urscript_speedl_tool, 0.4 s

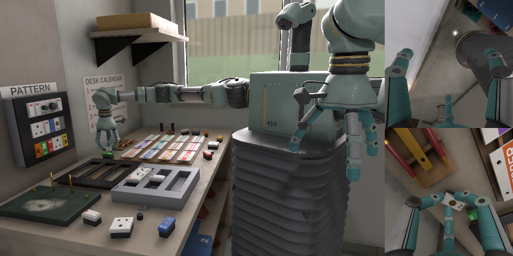R -407 366 1125, 0 100 0, 24 0 -97, 23, tips 0 -19 146, 18 10 146, -17 10 146. L 268 170 439, 0 100 0, -71 0 70, 142, tips 0 82 147, 71 -41 147, -71 -41 147. Base. Camera 398, -1 24 97, 100 3 0

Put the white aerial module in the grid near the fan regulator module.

speedl(in_tool([0.018, 0.037, -0.106, 0.00, 0.00, -0.10]), a=5) # right
rq_move(241) # right
set_thumb([0.000, 0.000, 0.000]) # right
set_index([0.000, 0.000, 0.000]) # right
set_middle([0.000, 0.000, 0.000]) # right
speedl(in_tool([0.000, 0.000, 0.000, 0.00, 0.00, 0.00]), a=5) # left
rq_move(0) # left
set_thumb([0.000, 0.000, 0.000]) # left
set_index([0.000, 0.000, 0.000]) # left
set_middle([0.000, 0.000, 0.000]) # left
set_base([0.000, 0.000, 0.000])
